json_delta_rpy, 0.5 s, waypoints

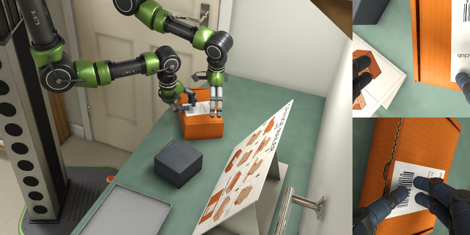R 514 -50 94, 56 34 -75, 64 40 66, 6, tips 0 -12 146, 12 11 147, -12 11 147. L 601 -115 120, -1 -46 -89, 5 89 -46, 106, tips 0 65 144, 12 -58 147, -12 -58 147. Base. Camera 437 -1145 908, 2 78 -62, 100 -1 2

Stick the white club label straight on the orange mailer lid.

{"right": {"position": {"x": -3.2, "y": -1.7, "z": -10.8}, "rotation": {"roll": -0.4, "pitch": 1.2, "yaw": 0.0}, "grip": 0.28, "thumb": {"thumb_x": 0.0, "thumb_y": -28.7, "thumb_z": 5.0}, "index": {"index_x": 0.0, "index_y": 0.4, "index_z": -0.2}, "middle": {"middle_x": 0.0, "middle_y": 0.4, "middle_z": -0.2}}, "left": {"position": {"x": -2.3, "y": -0.9, "z": -14.7}, "rotation": {"roll": 1.3, "pitch": 0.7, "yaw": 0.0}, "grip": 0.98, "thumb": {"thumb_x": 0.0, "thumb_y": 16.2, "thumb_z": -4.8}, "index": {"index_x": 0.0, "index_y": -0.4, "index_z": -0.1}, "middle": {"middle_x": 0.0, "middle_y": -0.4, "middle_z": -0.1}}}
